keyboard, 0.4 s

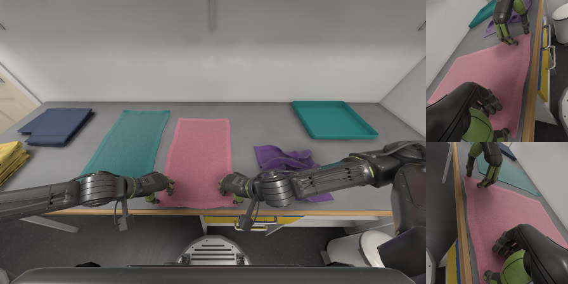R 61 525 194, -1 100 0, -76 0 64, 34, tips 16 21 125, 21 70 125, 4 71 125, -13 70 122, -27 71 110. L -182 524 196, 1 100 1, -76 1 -65, 33, tips 16 -22 125, 21 -69 125, 4 -70 126, -13 -69 122, -28 -71 109. Base. Head 0 49. Camera 1346, 0 75 66, 100 0 0

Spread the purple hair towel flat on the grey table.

R> d1 r28 w5 e1 z4 thumb -2 6 0 index 0 -2 0 middle 0 -3 0 little 0 2 0 L> r21 w3 z6 thumb -1 -6 0 index 0 2 0 middle 0 3 0
